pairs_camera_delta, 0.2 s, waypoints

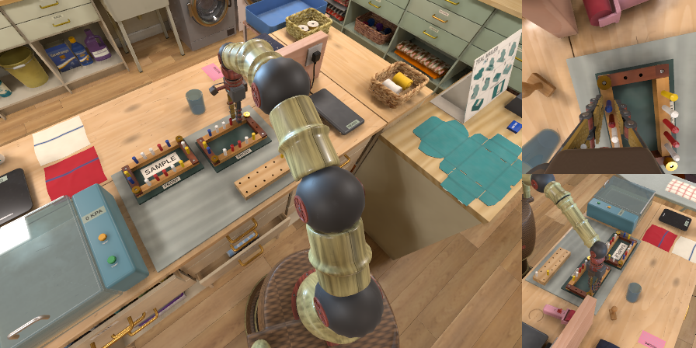R -100 -244 1036, -1 50 86, 46 77 -44, 23. Camera 841, 0 -50 -86

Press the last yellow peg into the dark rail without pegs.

position x=+1 y=-11 z=-20
